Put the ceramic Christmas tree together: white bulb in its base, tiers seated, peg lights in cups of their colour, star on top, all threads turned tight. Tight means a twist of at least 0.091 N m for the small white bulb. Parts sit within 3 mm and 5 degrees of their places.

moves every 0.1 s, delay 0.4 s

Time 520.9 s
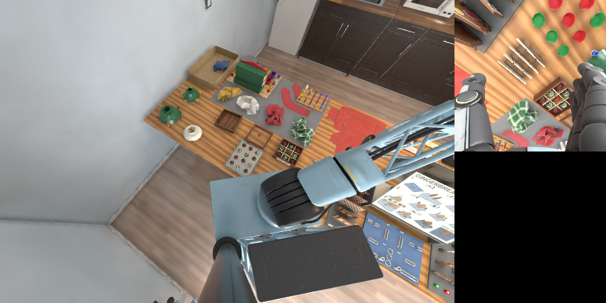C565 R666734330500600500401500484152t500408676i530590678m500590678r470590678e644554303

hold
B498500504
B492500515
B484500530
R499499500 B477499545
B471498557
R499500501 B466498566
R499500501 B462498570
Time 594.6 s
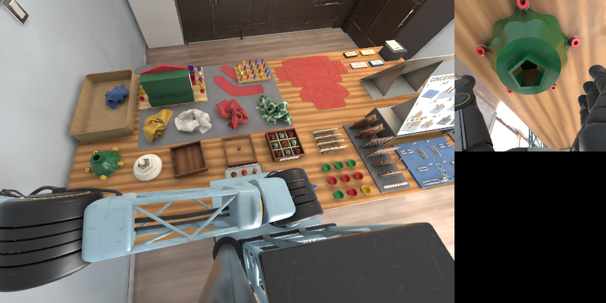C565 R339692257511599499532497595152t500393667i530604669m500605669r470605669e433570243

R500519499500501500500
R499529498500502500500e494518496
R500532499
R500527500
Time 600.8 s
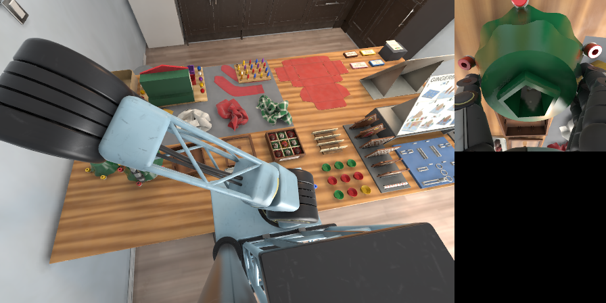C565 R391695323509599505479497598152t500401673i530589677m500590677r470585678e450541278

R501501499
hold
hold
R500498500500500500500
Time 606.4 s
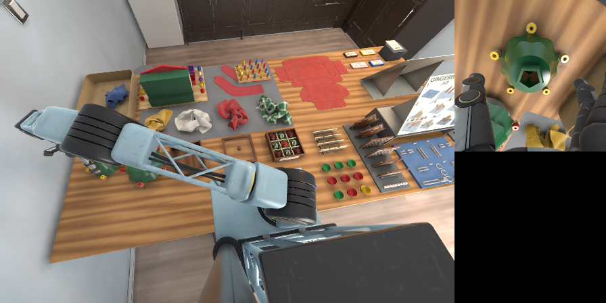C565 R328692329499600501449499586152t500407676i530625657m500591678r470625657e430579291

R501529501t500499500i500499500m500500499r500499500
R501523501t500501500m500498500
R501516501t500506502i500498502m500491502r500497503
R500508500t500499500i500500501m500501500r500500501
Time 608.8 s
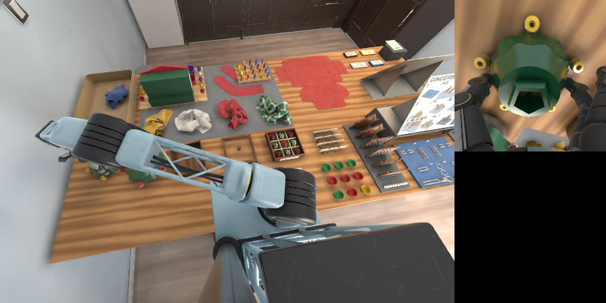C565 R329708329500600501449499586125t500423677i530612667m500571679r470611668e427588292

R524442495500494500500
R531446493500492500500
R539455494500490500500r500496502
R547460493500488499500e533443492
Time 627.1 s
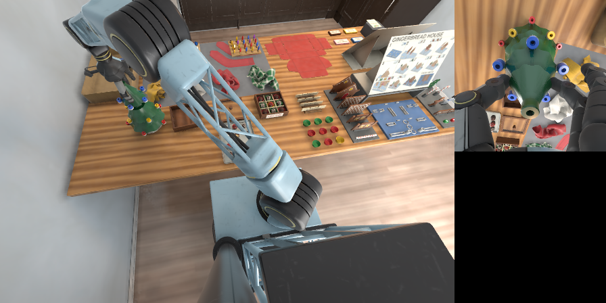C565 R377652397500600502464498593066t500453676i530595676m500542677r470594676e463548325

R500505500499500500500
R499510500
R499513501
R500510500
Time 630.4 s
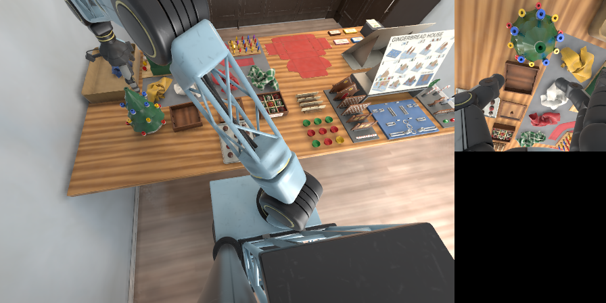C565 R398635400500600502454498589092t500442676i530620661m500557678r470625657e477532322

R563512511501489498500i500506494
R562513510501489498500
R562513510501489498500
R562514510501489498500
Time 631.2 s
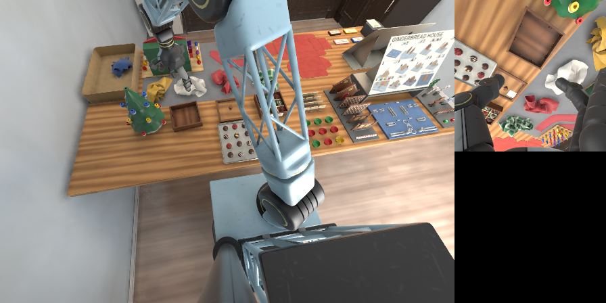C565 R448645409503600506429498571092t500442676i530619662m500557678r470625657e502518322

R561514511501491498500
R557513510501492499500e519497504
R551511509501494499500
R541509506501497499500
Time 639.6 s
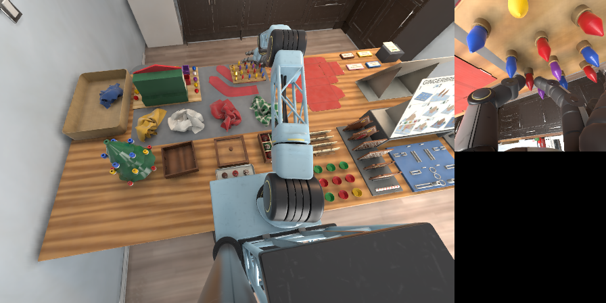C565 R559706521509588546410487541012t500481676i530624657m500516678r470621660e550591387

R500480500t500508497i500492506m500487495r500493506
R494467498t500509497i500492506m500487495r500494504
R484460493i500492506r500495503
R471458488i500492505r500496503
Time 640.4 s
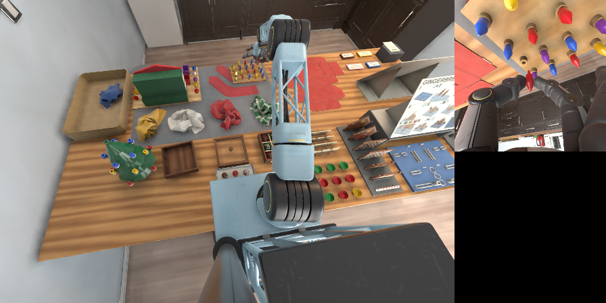C565 R553691518508588546410487541010t500482675i530611667m500514677r470610669e546578383

R448463478499503499500i500492504r500496502
R447464478499504500500r500498501
R445466478499504500500r500498501
R445467477500504500500i500497501r500497501
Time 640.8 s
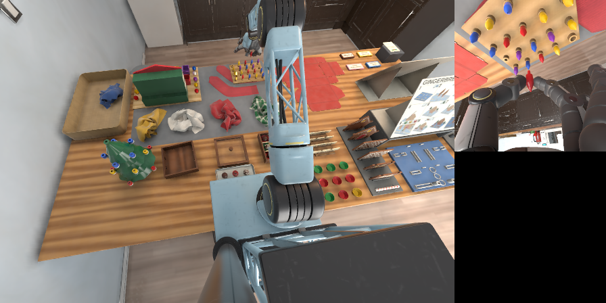C565 R534674510509588546410488541009t500482675i530601673m500514677r470605672e533561375

R445468476500504500500
R445469475499504500500
R445471475499504500500r500497501
R445472474499504500500
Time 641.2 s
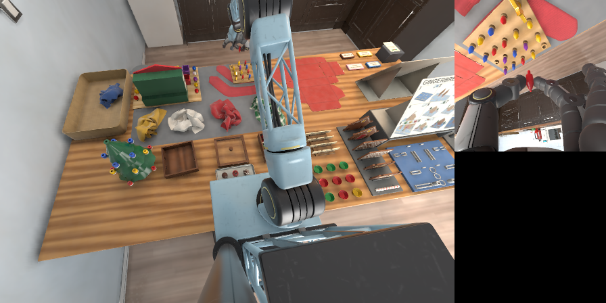C565 R510658500512588546412487546009t500482675i530595676m500514677r470599675e518551365

R444473472500504500500
R445473472500505499500
R445475471499505499500
R444476471499505500500
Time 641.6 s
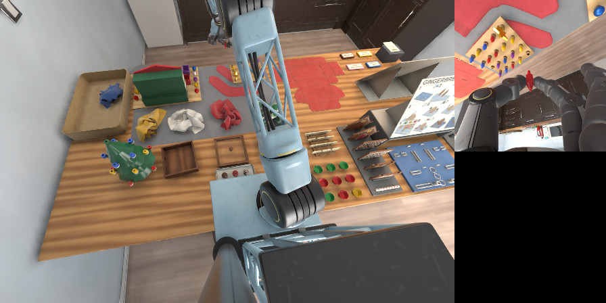C565 R490648491514588545415487551009t500482675i530594676m500514677r470596676e505544355

R444477469500505500500
R445478468500505500500
R445480467499505500500
R446481466499505500500
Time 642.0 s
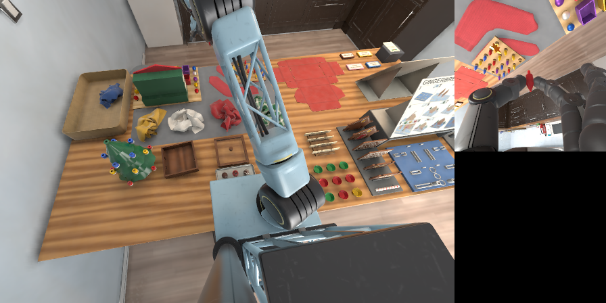C565 R468637479517588544418488556009t500482675i530594676m500514677r470595676e493540345

R446483464500505500500
R446484463500505500500
R446486462500505499500
R447487461499506499500
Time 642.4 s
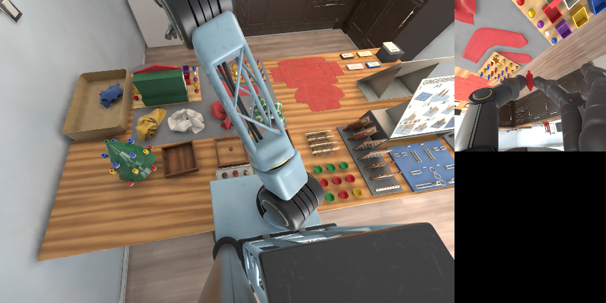C565 R446629466520588542423488562009t500482675i530594676m500514677r470595676e482539336

R448489458499506500500e473509479
R450491457500506500500
R450493456500505500500
R451495455500505500500
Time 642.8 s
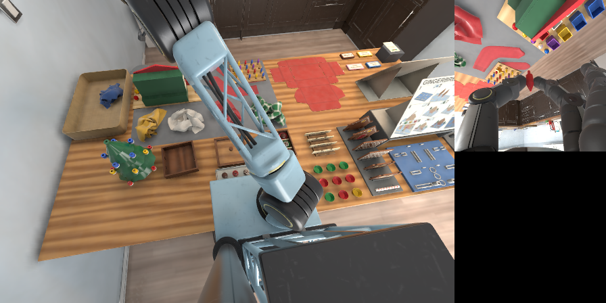C565 R422622448524588540428488569009t500482675i530594676m500514677r470595676e472540328

R453497453499505500500
R455499451499505500500
R456501449500506500500
R458504448500506500500
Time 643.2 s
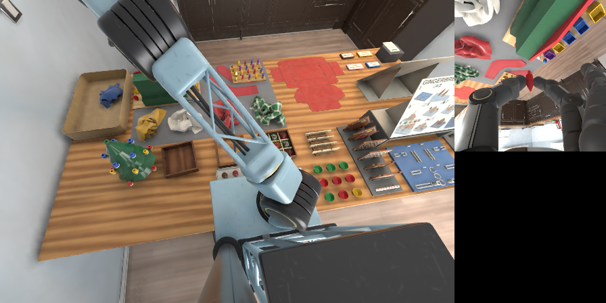C565 R404619432526588539433487573009t500482675i530594676m500514677r470595676e462544319

R459507447499505500500
R461510446499505500500
R464511445499505500500
R467514444500505500500
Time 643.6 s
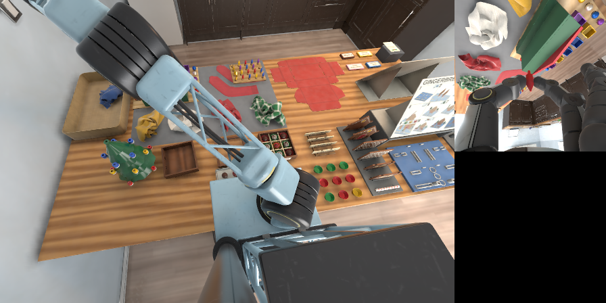C565 R386620412529588537439487578009t500482675i530594676m500514677r470595676e454549311

R469516444500505500500
R471520443499505499500
R473522443499505500500
R476525444500505500500
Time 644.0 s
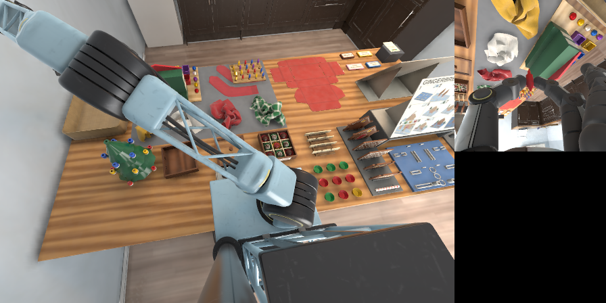C565 R370625387532588535445487583009t500482675i530594676m500514677r470595676e446554302

R479528443500504500500
R481531443499504500500
R484533444499504500500
R487536446499504500500
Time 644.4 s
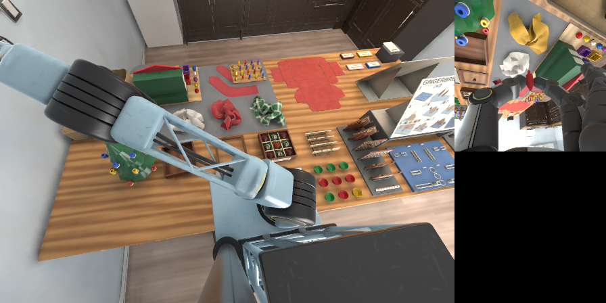C565 R360633367534588532451487586009t500482675i530594676m500514677r470595676e439559293

R488539447500504500500
R490543450500504500500
R493546453500504500500e490517474
R496549457
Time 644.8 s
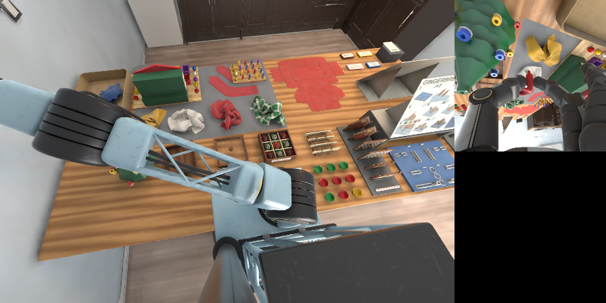C565 R353648341536588530456488589009t500482675i530594676m500514677r470595676e435564282

R497553461
R498553468499500501500
R500551478
R500541488
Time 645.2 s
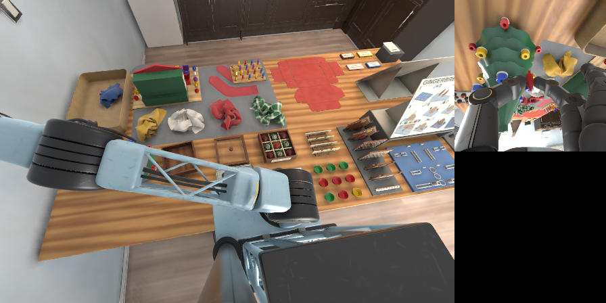C565 R350665325538588529460487591009t500482675i530594676m500514677r470595676e430571272

R501532495
R500519499
R501508500
hold
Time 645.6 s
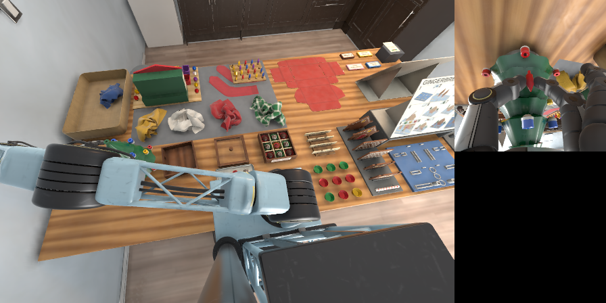C565 R350685314538588529460488591009t500482675i530594676m500514677r470595676e427580267

hold
R500499500
R500500500
R500503500
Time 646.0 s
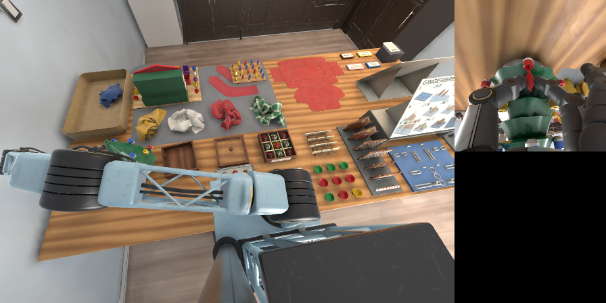C565 R350691314537588529460488591009t500482675i530594676m500514677r470595676e426582267

R499506500
R499508500
R500509500
R501508500
R500507500
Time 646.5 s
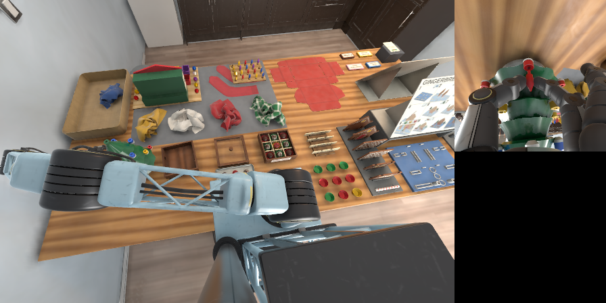C565 R349692314537588528460488591009t500482675i530594676m500514677r470595676e426583267

R500504500
hold
hold
hold
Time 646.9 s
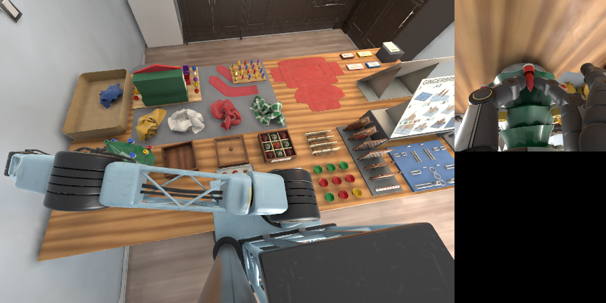C565 R349695314537588528460488591009t500482675i530594676m500514677r470595676e425585268

hold
hold
R501500500
hold
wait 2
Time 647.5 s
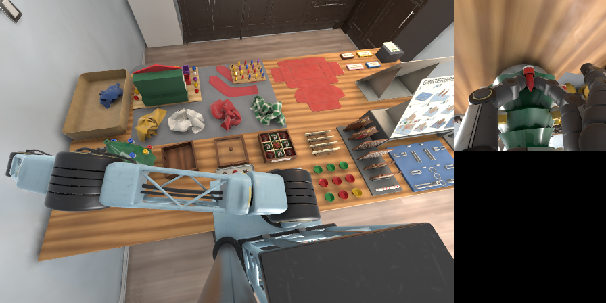C565 R349696314537588528460488591009t500482675i530594676m500515677r470595676e425585268

Rt500504499m500493498
R501499500500499500500t500499500m500499500
Rm500501500
R501500500500499500500t500499500
R500500500t500499500m500501500
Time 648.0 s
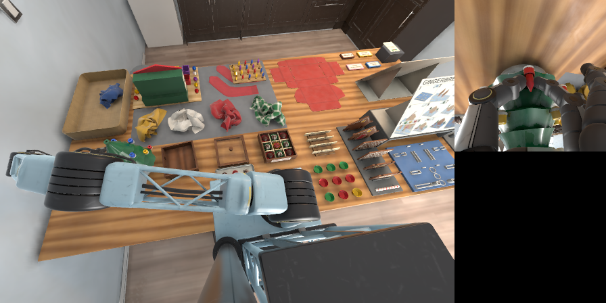C565 R349696314537588528460488591010t500482675i530594676m500515678r470595676e425585268

hold
R500499500t500495500i500502499m500505500r500502499
R499496499t500491500i500515492m500511500r500515492
R495486496i500520489m500509500r500520489
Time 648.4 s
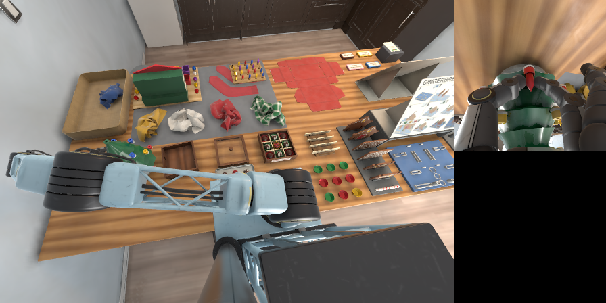C565 R350696314537588529459488590013t500480676i530594676m500516678r470595676e425585267

R490473495500498500500t500495500i500520488r500520488
R484458500500494500500i500517488r500515489
R482447510499490501500t500499500i500512491r500510492
R485445525499488501500r500507494
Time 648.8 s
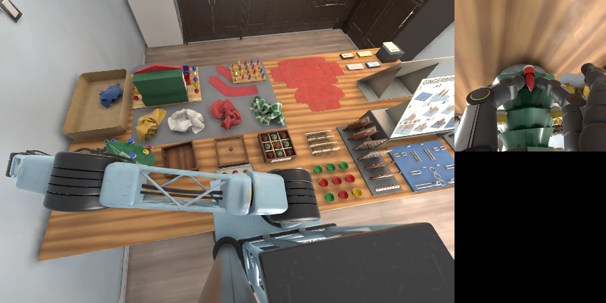C565 R349695314537588529459488590024t500475676i530601673m500523678r470603672e425584267

R491449538499486501500i500504497r500504496
R497456548499485501500i500501499
R502461554498484501500r500502498
R509466557498484501500i500501499r500503497
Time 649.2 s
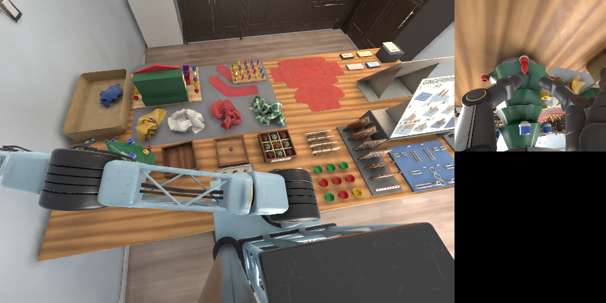C565 R343677315533589532450488586031t500472676i530622659m500526678r470622660e427578270

R513471559499484501500r500503497
R518474559499483502500r500505496
R521477559499483502500r500503497
R525479559498482501500e526467523
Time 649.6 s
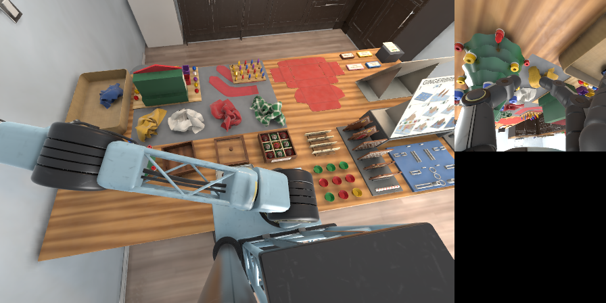C565 R341660335525590536433490574032t500471676i530623659m500526678r470621661e432568279

R528482558498482501500r500505496
R531484558498482501500r500505496
R535486557499482501500
R537488556499482501500
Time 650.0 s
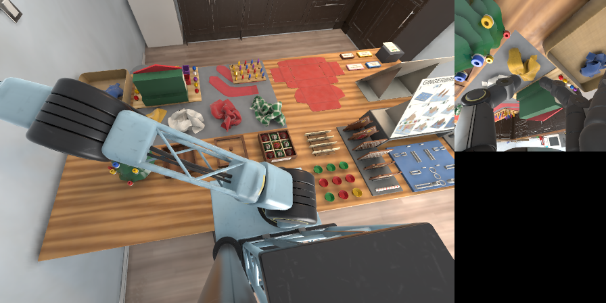C565 R348650359515591538418490556032t500471676i530623659m500526678r470621661e441554289

R539491553498482501500i500502498
R542492553498481500500
R544494552498481500500
R545495550498481500500
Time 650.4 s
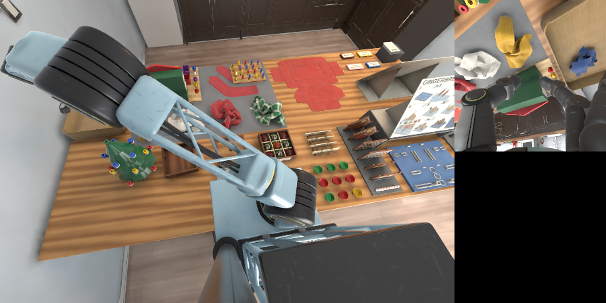C565 R361644382504592538406491533032t500471676i530623659m500526678r470624658e454543301

R546497549497482500500i500503497
R548499546497482500500
R548501544498482500500
R549502542498482499500
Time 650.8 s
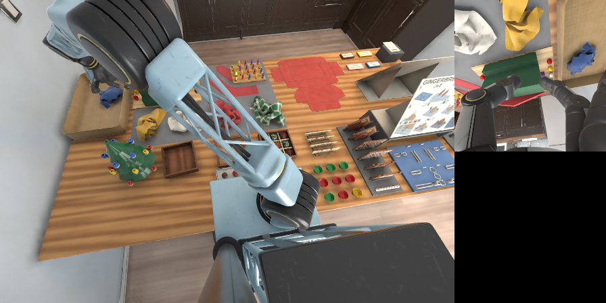C565 R377641403494593535401491507032t500471676i530622659m500526678r470625657e469535315

R550503541498483499500
R552504540498483499500
R554506539498482499500
R555507539498482499500
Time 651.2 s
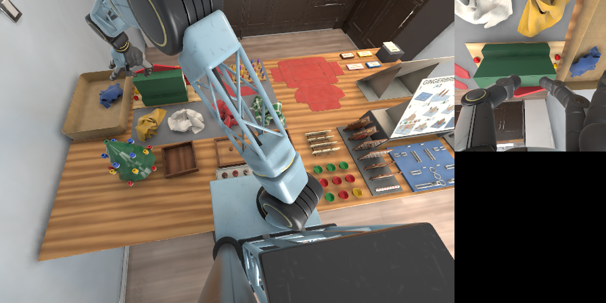C565 R396641422486595530402492482032t500471676i530622659m500526678r470625657e485532329

R556509538498483499500
R556511536499483499500e537510528
R557512534499483499500e536512527
R557513533499484499500
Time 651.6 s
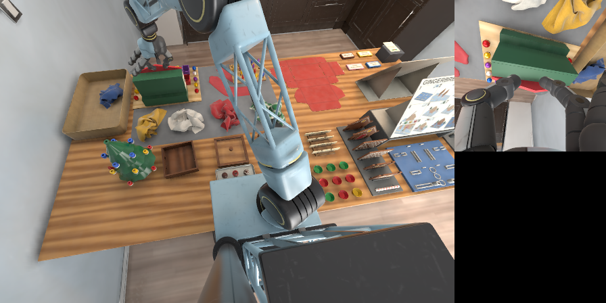C565 R420644439481596522411493455032t500471676i530622659m500526678r470625657e501533343

R558514532499485498500
R558516531499485498500
R557518530499485498500
R558519529499486499500
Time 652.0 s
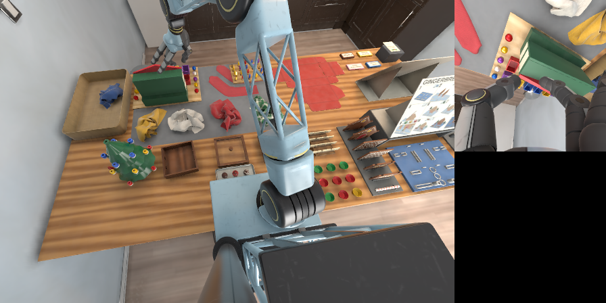C565 R440648452479596516422493438032t500471676i530622659m500526678r470625657e517537354

R558520528499487499500
R558522526500488499500
R557523526500488498500
R557525525500490498500
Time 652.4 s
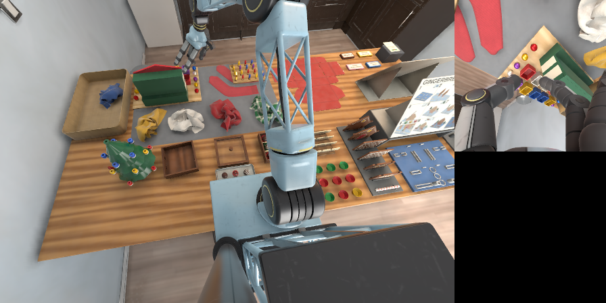C565 R466655466478597509439494421032t500471676i530622659m500526678r470625657e531545364

R556526524500492499500
R556529522500495500500
R556531521
R554535520
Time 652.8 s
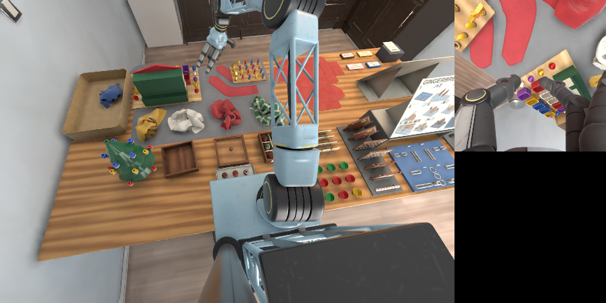C565 R489665476479598505453494412032t500471676i530622659m500526678r470625657e543556372

R551537520
R544538517
R536536513
R524531508
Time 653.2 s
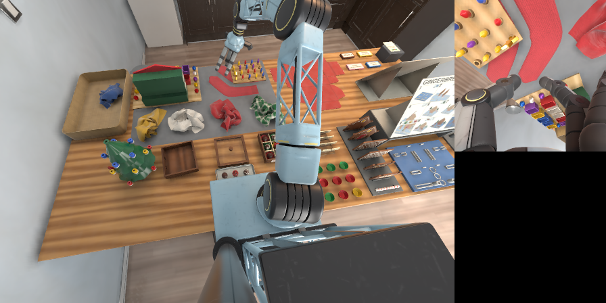C565 R509675484478598503457494410032t500471676i530622659m500526678r470625657e554568378

R513524505501500499500e501514505
R505514502
hold
hold
